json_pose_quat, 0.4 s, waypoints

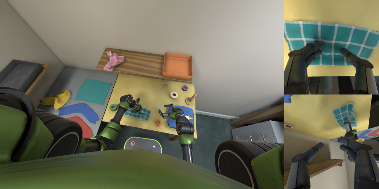R 381 -112 199, 43 63 -65, -82 57 0, 41, tips 0 -29 145, 12 28 146, -12 28 146. L 391 93 17, 0 0 -100, -17 -99 0, 48, tips 0 32 145, 12 -33 146, -12 -33 146. Base. Camera 93 8 957, 46 6 -89, 13 -99 0
{"right": {"position": [0.381, -0.112, 0.199], "rotation": [0.371, -0.420, 0.805, 0.195], "gripper": 0.041, "thumb": [0.000, -0.029, 0.145], "index": [0.012, 0.028, 0.146], "middle": [-0.012, 0.028, 0.146]}, "left": {"position": [0.391, 0.093, 0.017], "rotation": [0.001, -0.997, 0.083, -0.002], "gripper": 0.048, "thumb": [0.000, 0.032, 0.145], "index": [0.012, -0.033, 0.146], "middle": [-0.012, -0.033, 0.146]}, "base": [0.000, 0.000, 0.000]}

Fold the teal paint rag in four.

{"right": {"position": [0.382, -0.112, 0.199], "middle": [-0.012, 0.029, 0.146]}, "left": {"position": [0.390, 0.093, 0.014], "rotation": [0.002, -0.997, 0.083, -0.001], "gripper": 0.026, "thumb": [0.000, 0.021, 0.144], "index": [0.012, -0.023, 0.145], "middle": [-0.012, -0.023, 0.145]}, "base": [0.000, 0.000, 0.001]}
